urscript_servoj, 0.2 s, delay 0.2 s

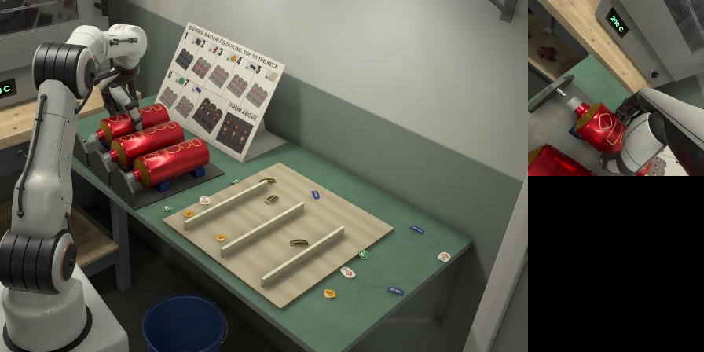R joints -48 32 77 1 54 -74, 512 544 71, 25 -18 -95, -7 98 -20, 76, tips 21 17 177, 30 114 178, 6 114 178, -18 111 173, -39 111 155. Torso joints 467. Base. Camera -172 -921 949, 53 65 -55, 80 -60 7
servoj([-0.8327, 0.5545, 1.3408, 0.0147, 0.9374, -1.3001])
rq_move(113)
set_thumb([0.021, 0.017, 0.177])
set_index([0.030, 0.114, 0.178])
set_middle([0.006, 0.114, 0.178])
set_ring([-0.018, 0.111, 0.173])
set_little([-0.039, 0.111, 0.155])
set_torso([0.467])
set_base([0.000, 0.000, 0.0000])

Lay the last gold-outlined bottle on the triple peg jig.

servoj([-0.8402, 0.5357, 1.3659, 0.0143, 0.9267, -1.2885])
rq_move(141)
set_thumb([0.022, 0.049, 0.172])
set_index([0.029, 0.097, 0.176])
set_middle([0.006, 0.104, 0.176])
set_ring([-0.018, 0.107, 0.172])
